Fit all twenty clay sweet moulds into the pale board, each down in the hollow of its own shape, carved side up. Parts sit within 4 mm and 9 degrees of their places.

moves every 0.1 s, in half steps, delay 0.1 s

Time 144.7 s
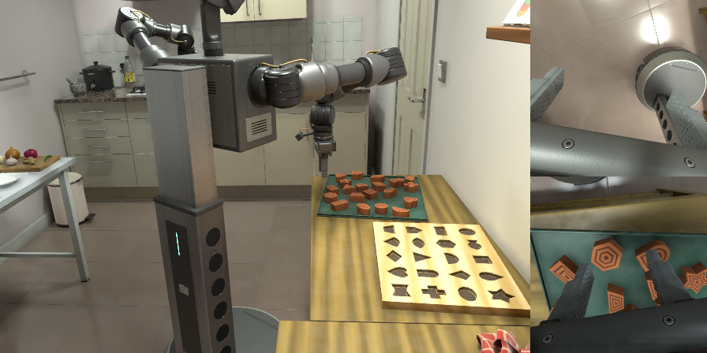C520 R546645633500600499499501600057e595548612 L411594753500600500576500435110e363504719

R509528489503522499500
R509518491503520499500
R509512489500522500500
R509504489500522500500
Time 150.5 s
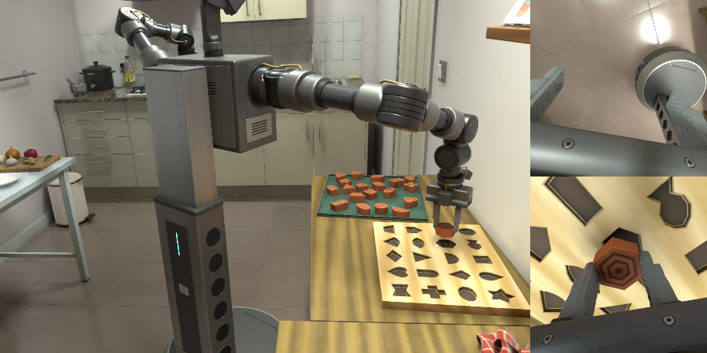C520 R620654532500600500578500438043e575558501 L411594753500600500576500435110e363504719

hold
hold
hold
R499512502
R499526502502500501500
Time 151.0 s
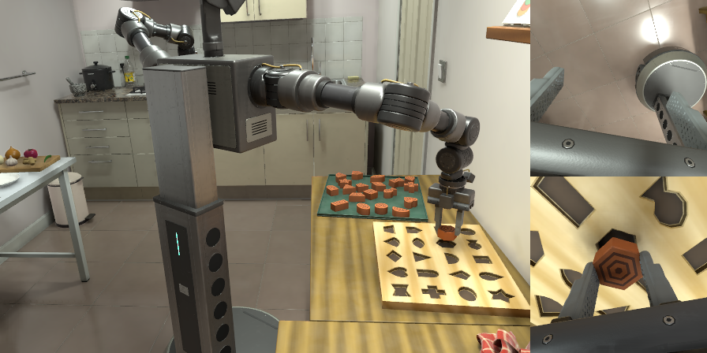C520 R621655531500600499577500436043e576558501 L411594753500600500576500435110e363504719

R499530502
R500524500
R500516500
R500512500
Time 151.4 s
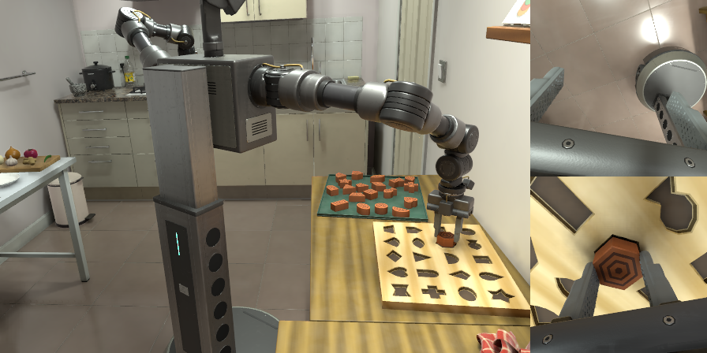C520 R621661531500600500577500436043e578558503 L411594753500600500576500435110e363504719

hold
hold
hold
R498500499500500500511
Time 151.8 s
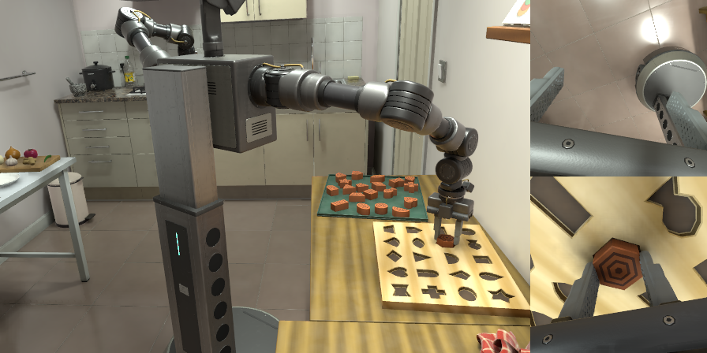C520 R621662531500600500577500436043e579558504 L411594753500600500576500435110e363504719

hold
hold
hold
R500488500
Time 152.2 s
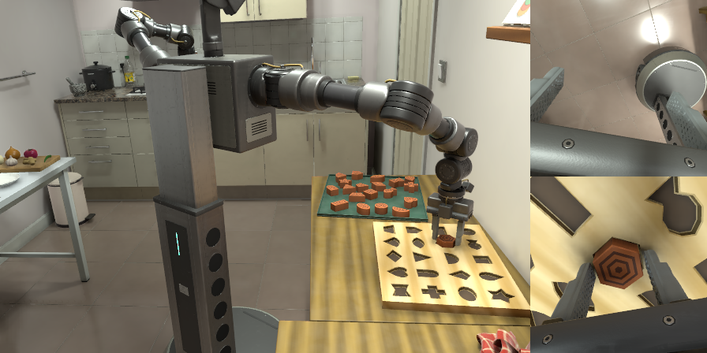C520 R621662531500600500577500436054e579558504 L411594753500600500576500435110e363504719

R500468500
R499456508500502500500
R494456524500504500500
R490464548500508500500
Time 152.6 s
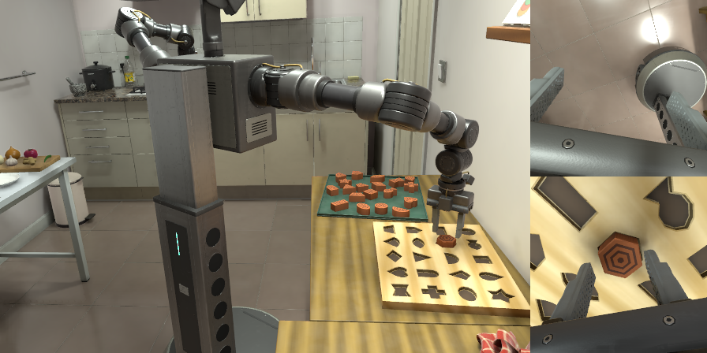C520 R620656533500600500576500435054e577558502 L411594753500600500576500435110e363504719

R484476571500514500500
R480486590500520500500
R477492601500522500500
R474496607500524500500
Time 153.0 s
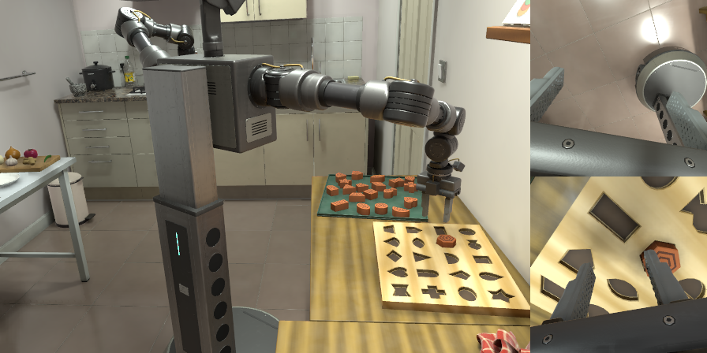C520 R617651549500600500568500427054e580557505 L411594753500600500576500435110e363504719

R475498609500524500500
R475498611499524502500
R475500609499524502500e553490583
R474500609500524500500e549488587
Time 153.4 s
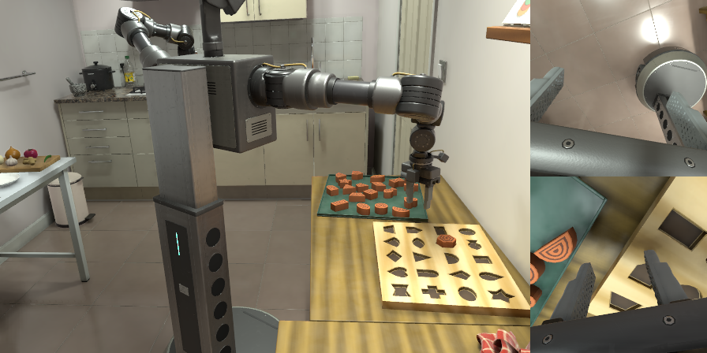C520 R611651572500600500555500416054e591556519 L411594753500600500576500435110e363504719

R473500610503524499500e546490593
R473500610502524501500e540494597
R475498609500524500500e536496606
R475498609500524500500e529496607
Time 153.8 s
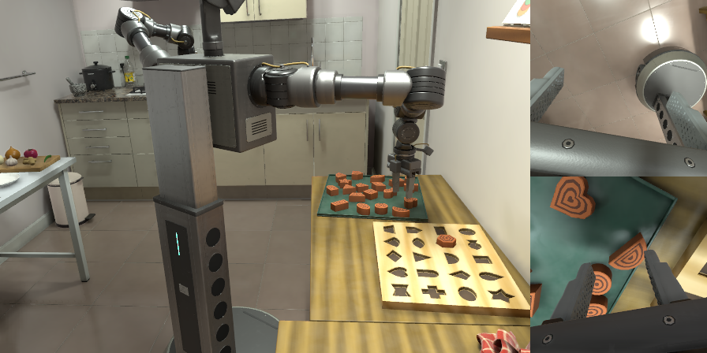C520 R606651596500600500539500408054e600554539 L411594753500600500576500435110e363504719

R475500611502524501500
R474500609502524501500
R474500607500524500500
R475500609500524500500
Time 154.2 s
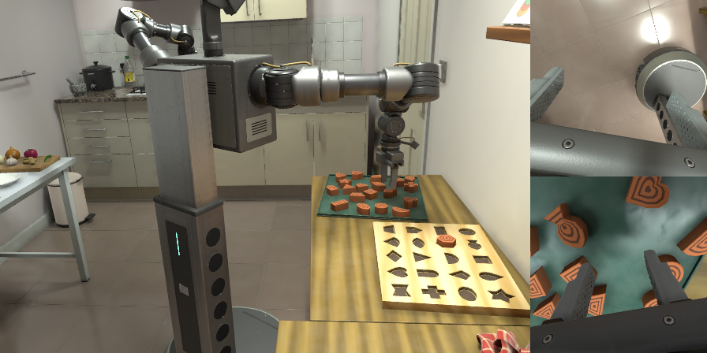C520 R600651619500600500522500402054e605554562 L411594753500600500576500435110e363504719

R474500609500524500500
R474498609500524500500
R474498609500524500500e481504607
R475500609502524501500e476504608
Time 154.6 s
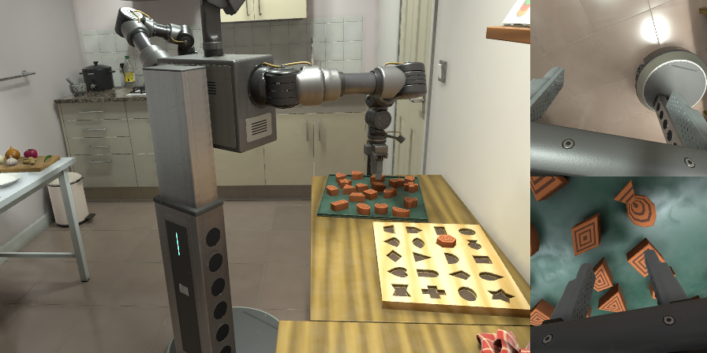C520 R595651643500600499504500400054e604556586 L411594753500600500576500435110e363504719

R476500608503522499500e470502603
R474502609501522498500e460508600
R474504609500524500500
R478510600500522500500
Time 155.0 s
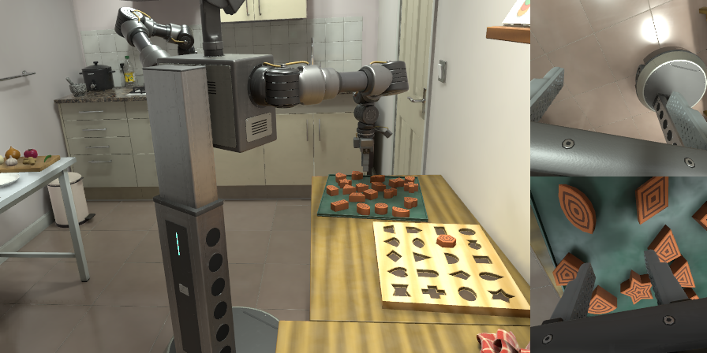C520 R589651666500600500487500401054e597557609 L411594753500600500576500435110e363504719

R482514586501520498500
R486522562501516498500
R491530540502510501500
R496526518502504501500
